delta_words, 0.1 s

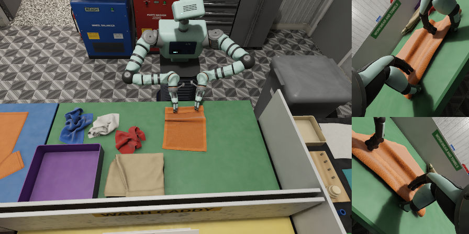R 48 1135 881, -1 98 -19, 11 -19 -98, 44, tips 13 13 104, 17 68 105, 4 71 105. L 199 1135 900, -1 98 -20, 21 20 96, 40, tips 13 -14 104, 18 -65 105, 4 -67 105. Base. Camera 1953, 4 81 58, 100 -5 0

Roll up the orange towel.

R down 1 near 2 tipnear 1 close 2i500499500m500498500 L right 1 down 2 near 2 tipnear 2 close 8t501494500i500504500m500501500 B500500500
